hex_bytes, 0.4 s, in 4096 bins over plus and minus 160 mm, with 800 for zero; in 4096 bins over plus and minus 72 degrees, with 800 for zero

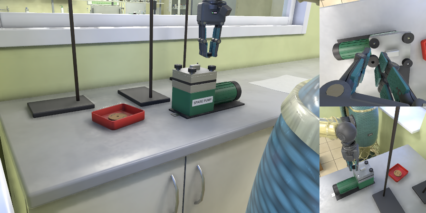R 163 114 917, -1 100 0, -99 -1 -16, 21. Camera 320, 1 32 95, 100 -2 0

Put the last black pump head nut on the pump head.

68E8F78B28057F64E3FFF
